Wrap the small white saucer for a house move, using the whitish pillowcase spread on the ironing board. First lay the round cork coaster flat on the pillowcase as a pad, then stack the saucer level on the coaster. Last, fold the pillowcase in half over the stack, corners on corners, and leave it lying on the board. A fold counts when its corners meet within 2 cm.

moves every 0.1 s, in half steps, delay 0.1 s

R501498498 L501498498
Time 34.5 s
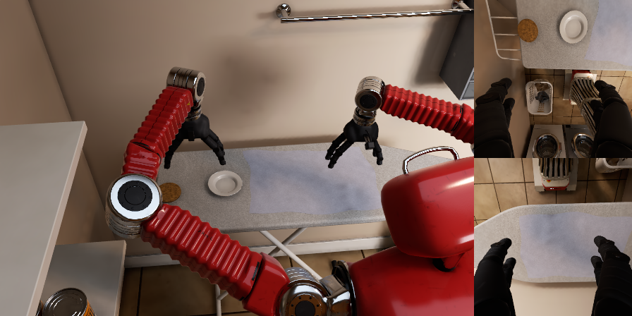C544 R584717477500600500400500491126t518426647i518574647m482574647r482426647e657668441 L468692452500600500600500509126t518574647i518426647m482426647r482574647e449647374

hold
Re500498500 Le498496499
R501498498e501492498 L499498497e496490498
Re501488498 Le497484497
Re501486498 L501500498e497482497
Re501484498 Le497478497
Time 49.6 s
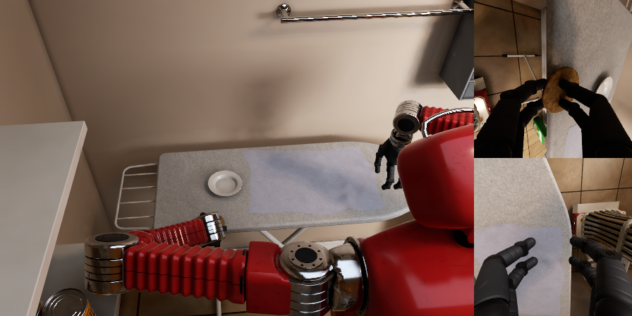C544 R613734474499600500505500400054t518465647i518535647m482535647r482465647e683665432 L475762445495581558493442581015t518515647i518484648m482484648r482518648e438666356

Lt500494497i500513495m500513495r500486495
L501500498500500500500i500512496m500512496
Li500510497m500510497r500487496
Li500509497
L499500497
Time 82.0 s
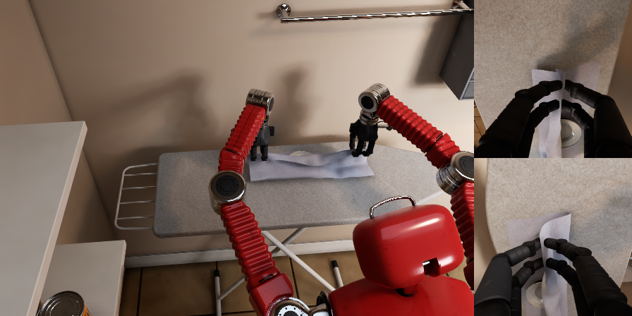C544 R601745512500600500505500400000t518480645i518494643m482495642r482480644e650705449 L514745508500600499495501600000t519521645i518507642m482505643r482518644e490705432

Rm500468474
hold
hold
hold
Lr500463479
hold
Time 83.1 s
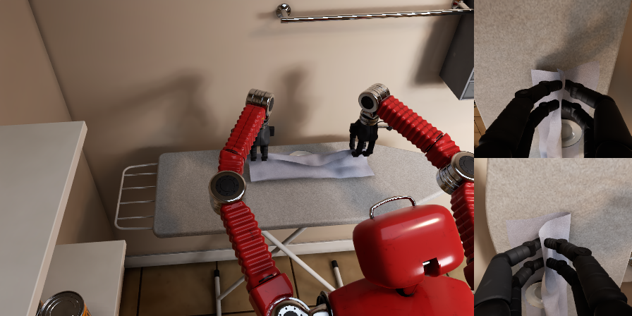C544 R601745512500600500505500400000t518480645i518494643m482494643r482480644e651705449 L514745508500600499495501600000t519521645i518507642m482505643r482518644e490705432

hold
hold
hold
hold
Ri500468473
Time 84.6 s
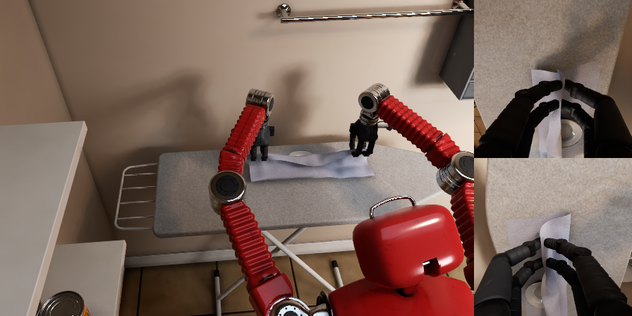C544 R601745512500600500505500400000t519480645i518494643m482495643r482480644e650705449 L514745508500600499495501600000t519521645i518507642m482505643r482518644e490705432

hold
hold
hold
hold
hold
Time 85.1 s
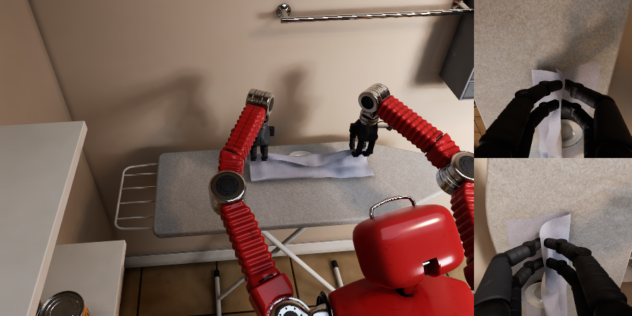C544 R601745512500600500505500400000t519480645i518494643m482495643r482480644e650705449 L514745508500600499495501600000t519521645i518507642m482505643r482518644e490705432

hold
hold
R500506504 L501506503
R500516511 L501516509
R501530518 L502528516503500499500
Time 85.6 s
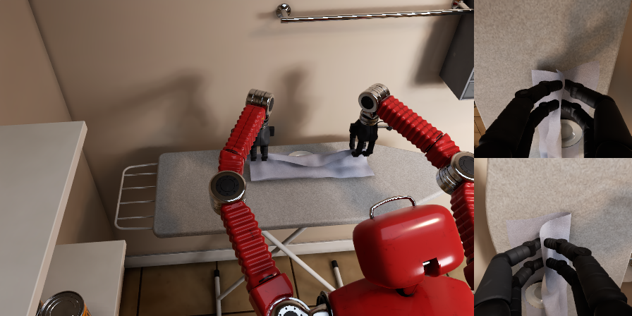C544 R601746512500600500505500400000t519480645i518494643m482495643r482480644e650706449 L514746508500600499495501600000t519521645i518507642m482505644r482518644e490705432

R501534522e484510502 L502534516
R500530520e485510500 L501528513
R501518513502500501500i500469474m500469474r500538480 L502518510t499473488m500533472r500464480
R500508504t500521492i500480485m500480485r500530487 L503508503t499479492i500519485m500521483r500472487
R500500500t500508499i500506499m500506499r500513497 Lt499491499i500493500m500495498r500489498
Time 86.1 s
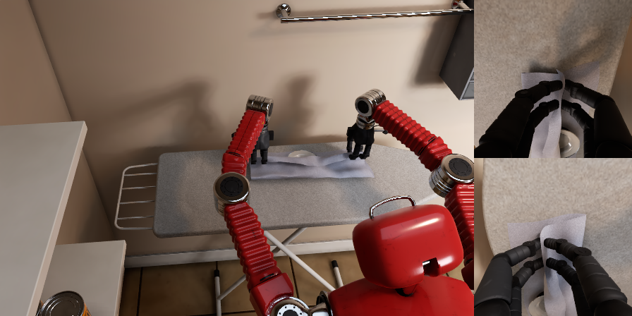C544 R602754518500600500505500400000t519480645i518494643m482495643r482480645e646709450 L514754512500600500495500600000t519521645i518507642m482505644r482518644e493709434

Rt500499502i500526504m500525504r500499502 Lt500500501i500474504m500476502r500503502
Rt500497502i500528504m500527504r500496502 Lt500503502i500471504m500474503r500506503
Rt500494502i500526503m500525503r500492502 Li500473504m500476503r500509503
Rt500497501i500511501m500511501r500496501 Lt500503501i500488501m500489501r500505501
Ri500502500m500502500 Li500498500m500498500
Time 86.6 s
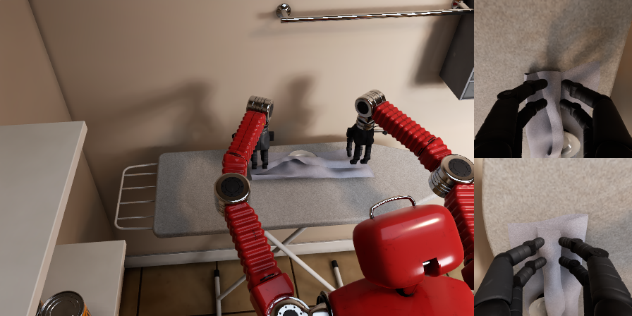C544 R601754518500600500505500400028t519478647i518522646m482523647r482478647e646709450 L514754512500600500495500600029t519522647i518477647m482477647r482522647e493709434

R499496497 L501496498502500501500
R489496495504500500500 L508496497504500500500
R476494490510500502500 L520494493508500501500
R459490483516500503500 L536492487514500502500
R448490478519500501500 L546490483522498500500
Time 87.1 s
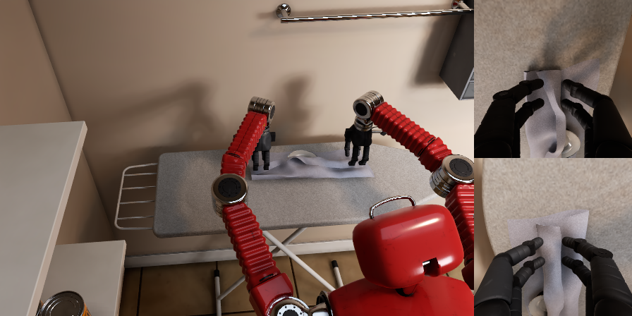C544 R598754517499600505505505400029t519477647i518522646m482522647r482478647e649709450 L517754512499600505495495600028t519522647i518478646m482478646r482522647e489709432

R447492477522500500500 L545494482522498500500
R453498478521500502500 L539498484520500500500
R469510485516500503500 L531510489515500500500
R486520492511500500500 L514518493511500500500
R498518506506500500500 L500518506506500500500
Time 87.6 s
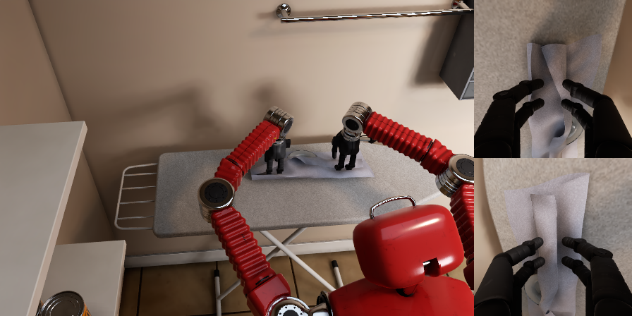C544 R586754513498598522505522403029t519477647i518522646m482522647r482478647e651709450 L527754509499598521494479597028t519522647i518478646m482478646r482522647e482709429

R503512519504500502500e497502501 L495512517504500500500
R509504530504500502500 L491504527504500500500
R508498534 L489498532
R509496536503500499500 L487498536503502499500
R509496536504500500500 L487498536504500500500
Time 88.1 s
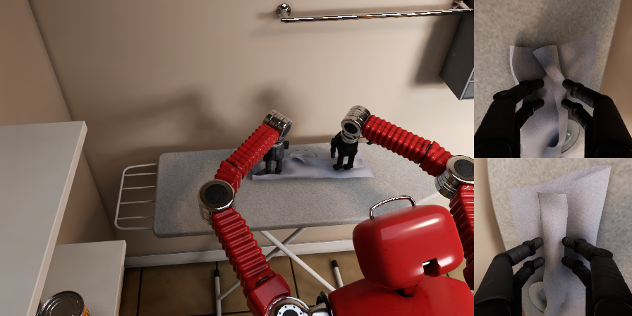C544 R587758520498597526505526403029t519478647i518522646m482522647r482478647e649711450 L525758516499597526494474596028t519522647i518478646m482478646r482522647e485712431

R507496535 L487496536
R509498536 L488496534504500502500
R508500538504500500500 L489498537
R509498536 L487498536504500500500
R509496536504500500500 L490496535
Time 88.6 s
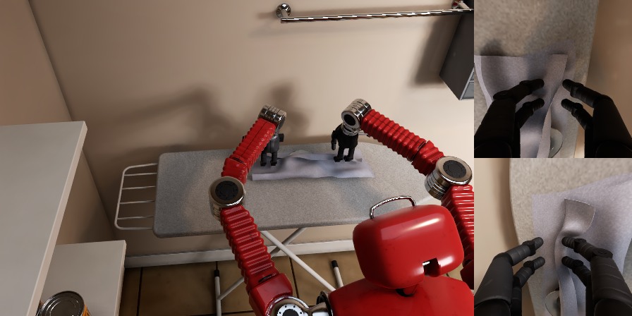C544 R590758530498596528505528404028t519478647i518522646m482522647r482478647e641712451 L522758526499596528494472596028t519522647i518478646m482478646r482522647e492712434

R507496535 L488494534504500502500
R508492534504500500500 L489492532504500502500
R508486527 L491486527
R508474512 L492474509
R509464495 L492464494
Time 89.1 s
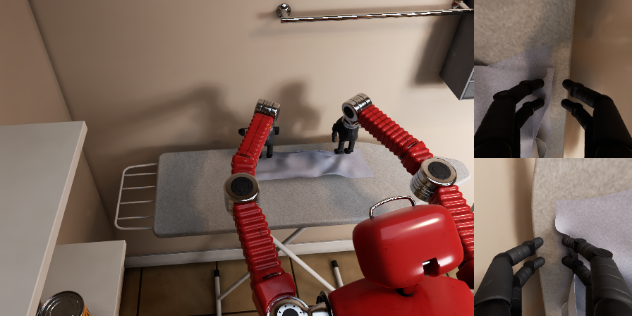C544 R592756539498595530505530405028t519478647i518522646m482522647r482478647e631711450 L519756534499595530495470595028t519522647i518478646m482478646r482522647e501712437

R517464481 L483464478502500501500
R525472472 L480470470
R522480474 L481480473
R517484481e540488497 L487486479
R509492489 L492492488
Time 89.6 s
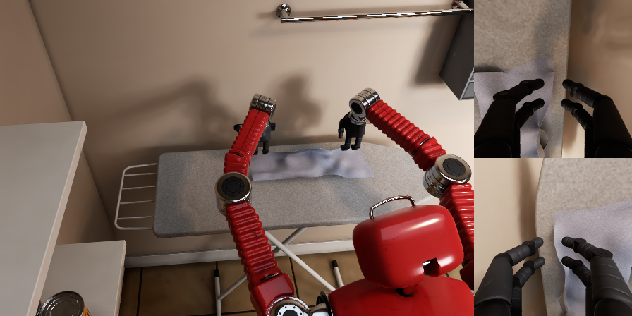C544 R596749535498595531505531405028t519478647i518522646m482522647r482478647e645708450 L515749529498595531495469595028t519522647i518478646m482478646r482522647e492709433

hold
hold
L501498498
R501496498 L503498499
R505500504 L503502508
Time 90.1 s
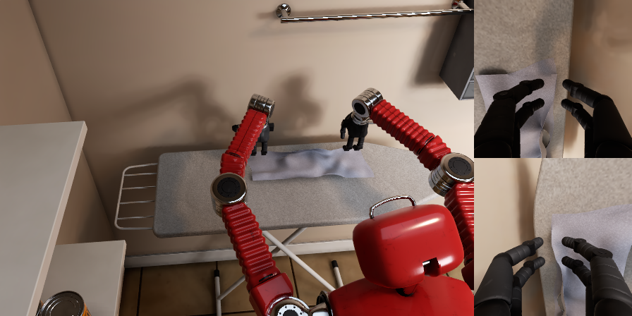C544 R597749534498595531505531405028t519478647i518522646m482522647r482478647e645707450 L514749528498595531495469595028t519522647i518478646m482478646r482522647e491708433

R512508514 L507508518
R519518521 L514516530
R522522525 L514522534
R516522520 L511524524
R507522509 L504522510
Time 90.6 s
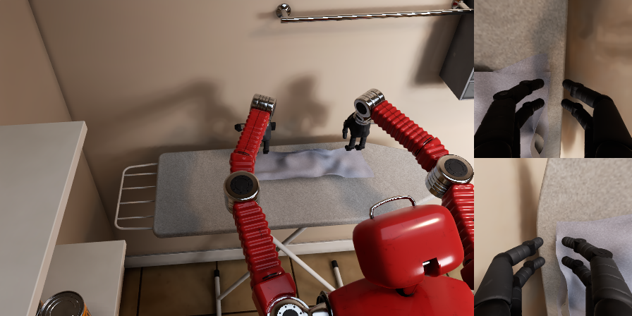C544 R601754539498595530505530405028t519478647i518522646m482522647r482478647e643711450 L517754535499595531495469595028t519522647i518478646m482478646r482522647e503711438

R502518501 L501518503
R503512499 L500512500
R503504499 L501506498
hold
hold
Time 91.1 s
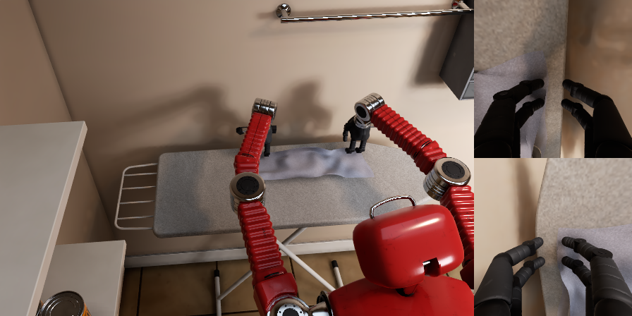C544 R602758540498595531505531405028t519478647i518522646m482522647r482478647e643713451 L517758536498595531495469595028t519522647i518478646m482478646r482522647e503713438

hold
R499498497
R499500497 L501498498
R501502498 L500500500
R501502498 L500502500500502500500
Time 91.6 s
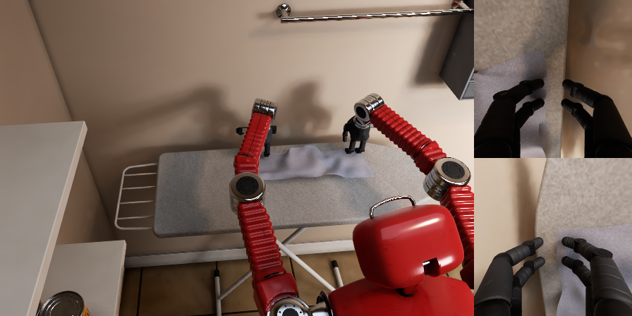C544 R602758540498595531505531405028t519478647i518522646m482522647r482478647e644713451 L517758536498595531495469595028t519522647i518478646m482478646r482522647e503713438

R500502500
L499498497
R501500498 L499500497
R500500500 L493500497
R497500501 L484500496
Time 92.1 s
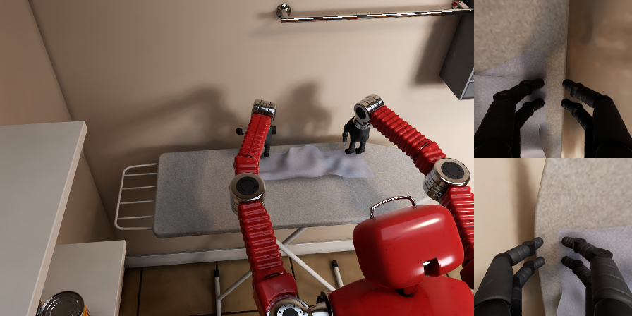C544 R602759540498595531505531405028t519478647i518522646m482522646r482478647e643713451 L517759536499595531496469595028t519522647i518478646m482478646r482522647e503714438

L478500495
R496498500 L476500494
L476500494i500499501m500499501
R496500500 L478500495
Ri500501501 L486500496m500498501
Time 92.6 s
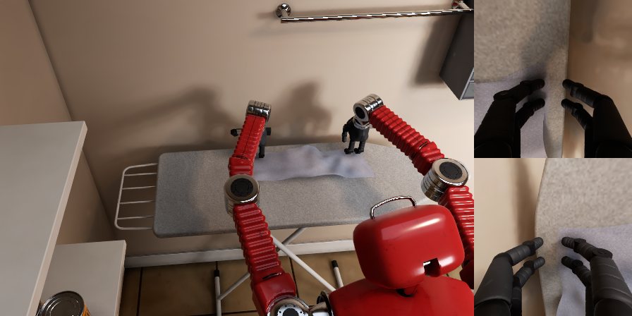C544 R601759540498595531505531405028t519478647i518522646m482522646r482478647e642713451 L512759535499595531495469595027t519522647i518479646m482479646r482522647e499714437

L493500497i500498501
Rm500501501
Li500497501m500497501
hold
R498498499
R498492499i500502501 L500492500i500496501m500496501
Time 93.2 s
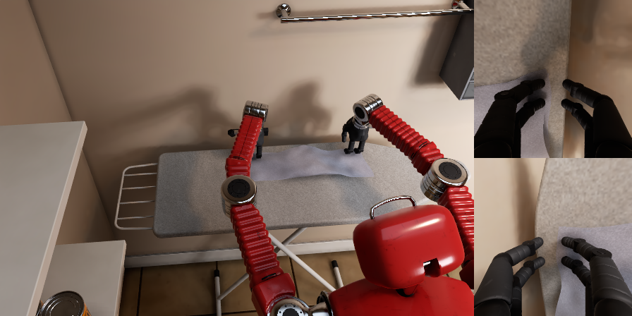C544 R601759540498595531505531405028t519477647i518521647m482522647r482478647e641713451 L510759535499595531496469595027t519522647i518479646m482479646r482522647e497714436

R498484499 L500484500
R499472497i500501500 L502474496
R500466494t500499500i500501500m500501500r500499500 L501466492t500502500r500502500
R502468490t500496499i500504499m500505499r500495500 L500468489t500505500i500496500m500496500r500505500
R502476486t500492500i500507500m500508500r500492500 L502476486t500509500i500493499m500493499r500508500
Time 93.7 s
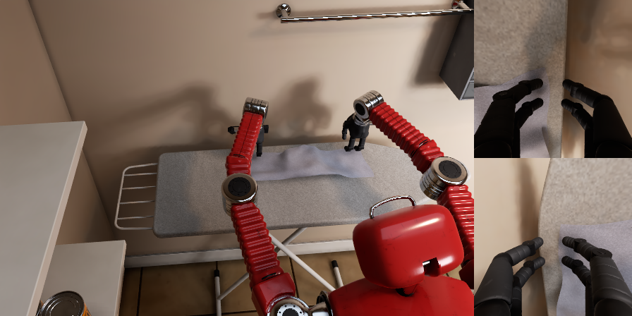C544 R601755540498595531505531405029t519477647i518523647m482522647r482478647e641711451 L510755534499595531496469595031t519522647i518476647m482476647r482523647e498712436

R501480481t500490500i500510500m500511500r500489500 L501480481t500510500i500490499m500490499r500510500
R501480481t500489500i500512500m500511500r500488500 L500480480t500511500i500489500m500489500r500512500
R501482483t500489500i500512500m500512500r500488500 L501484483t500511500i500488500m500488500r500512500
R501488487t500490500i500511500m500510500r500489500 L502488490t500509500i500490500m500490500r500510500
Rm500507500r500493500 L500492494
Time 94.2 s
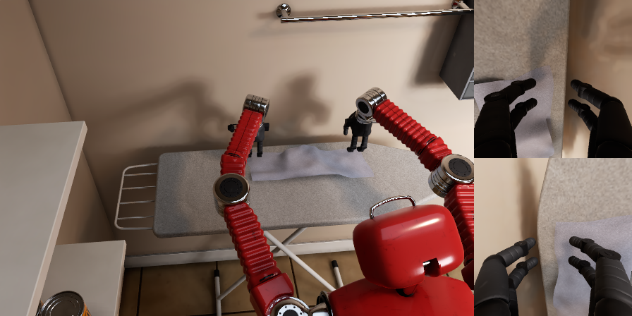C544 R601750536498595531505531405056t519464647i518536647m482536647r482464647e646709450 L510750530499595531496469595058t519537647i518463647m482463647r482536647e492709434

L502496496
hold
hold
R499500502t500502500i500498500m500498500r500502500 L501500503t500498500i500502500m500502500r500498500
R498504504t500506500i500495500m500494500r500505500 L504502506t500494500i500506500m500506500r500494500
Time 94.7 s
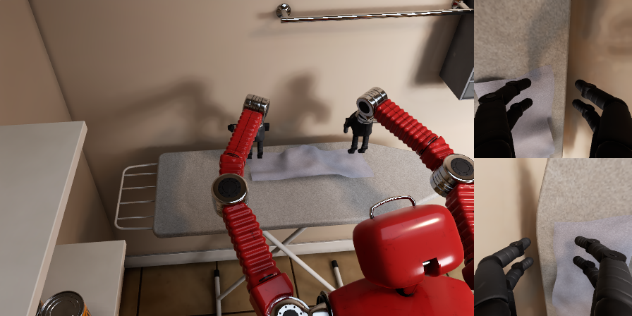C544 R601750536498595531505531405069t519457647i518543647m482542647r482457647e647709450 L510750530499595531495469595069t519542647i518457647m482457647r482542647e492709433

R499508508t500509500i500491500m500491500r500509500 L506508511t500491500i500509500m500509500r500491500
R497510512t500511500i500489500m500489500r500511500 L507510514500498500500t500489500i500511500m500511500r500489500
R497512512t500511500i500488500m500489500r500512500 L507510514t500489500i500512500m500512500r500488500
R496512509t500511500i500488500m500488500r500512500 L505512513t500489500i500512500m500512500r500488500
R499516508t500504499i500494499m500494499r500505499 L504516510t500496499i500505499m500505499r500494499
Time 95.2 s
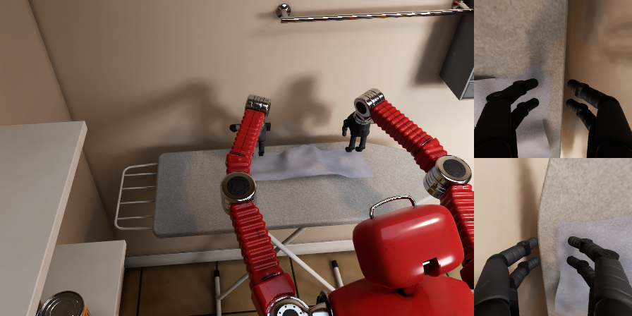C544 R600753539498595531505531405040t519473647i518528647m482528647r482472647e642711450 L512753534499595531495469595039t519527647i518472647m482472647r482528647e499711436

R498520504t500514496i500480494m500480494r500520494 L502520505t500486496i500520494m500520494r500480494
R500520500501500498500t500503500i500497500m500498500r500502500 L502518501502500501500t500498500i500502500m500502500r500498500
R500514500t500504500i500493499m500494499r500506499 L500512500t500498500i500502500m500502500r500497500
Rt500496502i500506503m500506503r500495503 L499504497t500504502i500495503m500495503r500506503
Rt500498501i500504501r500497501 L499500497
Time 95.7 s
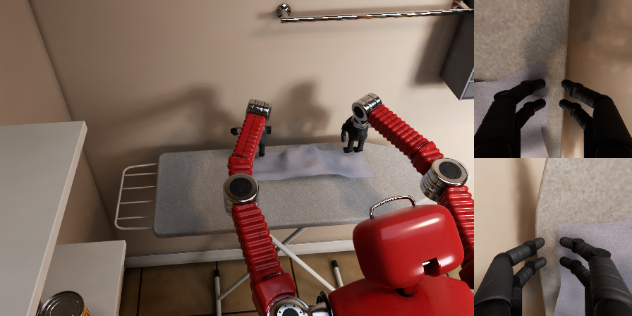C544 R600758540499595531505531405023t519480646i518518646m482519646r482481645e641713451 L512758535498595531495469595026t519521646i518479646m482479646r482520646e499713437

Ri500504501
hold
hold
R500500496 L501498498
R500502496501500503500 L501502498
R501502498
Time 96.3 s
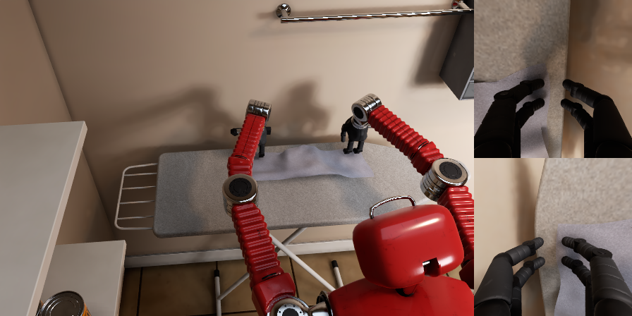C544 R600759540498595531505531405028t519478647i518522647m482522647r482478646e643714451 L512759535498595531495469595028t519522647i518478647m482478647r482522647e499714437

R503500499 L500500500
R501500498
L499500497
R504500500 L493500497
R508500501m500501500 L483500495
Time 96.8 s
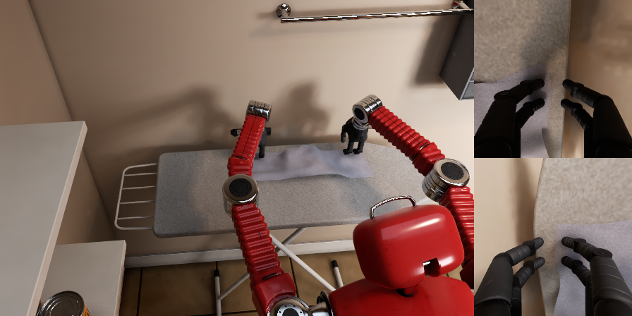C544 R600759540498595531505531405028t519478647i518522646m482522647r482478646e643714451 L512759535498595531495469595027t519522647i518479647m482479647r482522647e498714436

R513498501 L479500493i500499500m500499500
R511498500 L482500492
Rm500501500 L489500495i500498500m500498500
R503498499
Li500497501m500497501
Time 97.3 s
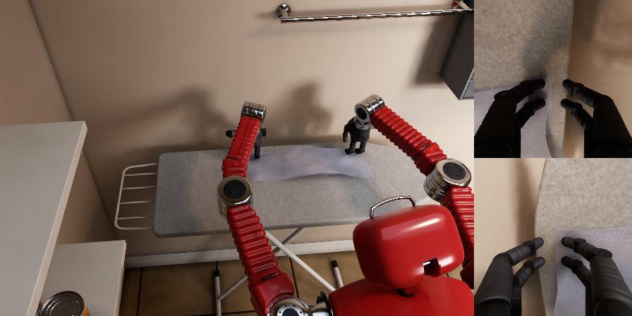C544 R602759540498595531505531405027t519478647i518521646m482522646r482478646e644714451 L508759534498595531495469595027t519522647i518479646m482480646r482522647e495714435

Li500497501m500497501
Lm500496501
L501496498i500496501
R501490498i500502501 L501490498
R501480498m500502500 L501482498
R499470497i500501500m500501500 L502472496i500499501m500499501
R499468493t500498500i500502500m500502500r500498500 L500466494500500500500t500502500i500499500m500498500r500503500
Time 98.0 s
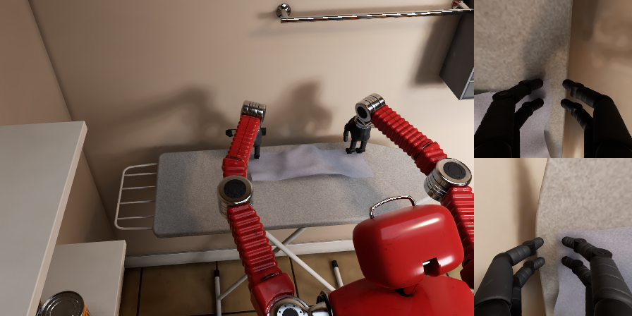C544 R603757540498595531505531405029t519478647i518523647m482523646r482478646e644713451 L508757534498595531495469595030t519522647i518476647m482476647r482522647e495713435

R500472489t500494500i500505499m500505500r500494500 L500470489t500506500i500496500m500496500r500507500
R503476484t500491500i500508500m500508500r500491500 L503476484t500509500i500493500m500492500r500510500
R501478481t500489500i500510500m500511500r500489500 L500480480t500511500i500490500m500490500r500511500
R501480481t500489500i500512500m500512500r500488500 L500482480t500511500i500488500m500489500r500512500
R500486485t500489500i500512500m500512500r500488500 L502484486t500511500i500488500m500488500r500512500
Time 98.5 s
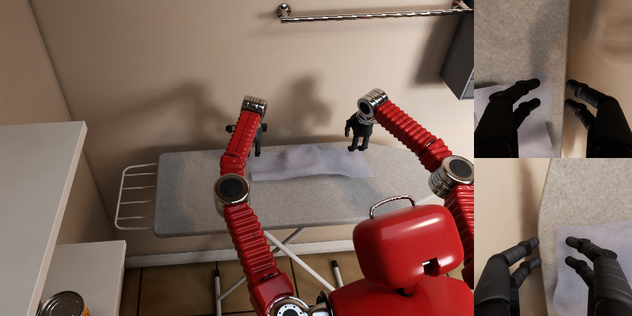C544 R603751537498595531505532405048t519467647i518531647m482532647r482468647e648710450 L508751531498595531495469595048t519533647i518468647m482468647r482532647e491710433

R500490489t500491500i500510500m500510500r500490500 L502488490t500508500i500491500
Rm500506500r500494500 Lt500505500
hold
hold
hold
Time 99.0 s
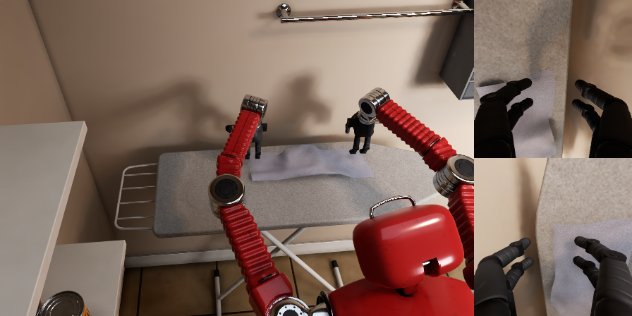C544 R603749535498595531505531405069t519457647i518542647m482542647r482458647e650710450 L508750529498595531495469595068t519542647i518458647m482458647r482542647e490709433

R500484496 L500484496
R500468489t500498500i500502500m500502500r500498500 L502468490t500502500i500498500m500498500r500502500
R498452473t500495500i500506500m500506500r500494500 L506454474t500505500i500494500m500494500r500506500
R496444457 L509444458t500505500
R496440448i500504500m500504500r500496500 L509438447
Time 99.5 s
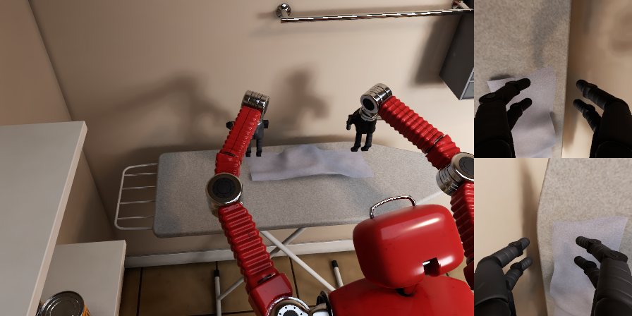C544 R602741530498595531505531405078t519453647i518547647m482547647r482453647e653705449 L509741524498595531495469595077t519547647i518454647m482454647r482546647e486705430

R495442446 L512440446
R496452453e522470490 L511450455
R497466466 L508466466
R499482482 L503484482
hold
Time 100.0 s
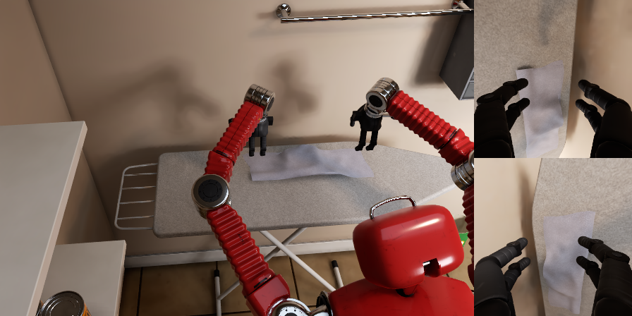C544 R601730520498595532505532405080t519452647i518548647m482548647r482452647e659700447 L511731514498595531495469595079t519548647i518452647m482452647r482548647e480701425

L501496498
hold
hold
hold
hold
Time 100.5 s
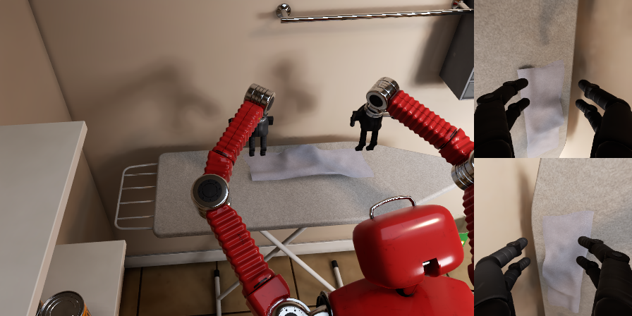C544 R601730520498595531505531405080t519452647i518548647m482548647r482452647e658700447 L511731514498595531495469595079t519548647i518452647m482452647r482548647e480700425

hold
hold
hold
hold
hold
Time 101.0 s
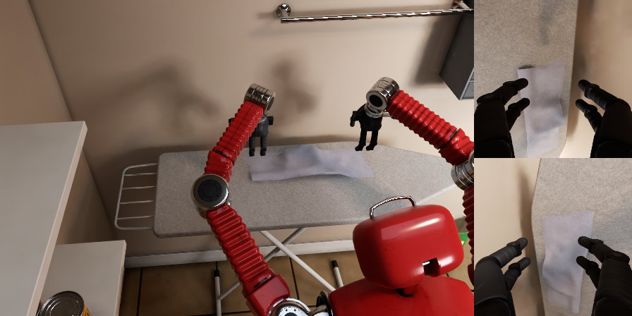C544 R601731520498595531505531405080t519452647i518548647m482548647r482452647e658700447 L511731514498595531495469595079t519548647i518452647m482452647r482548647e480700425

done
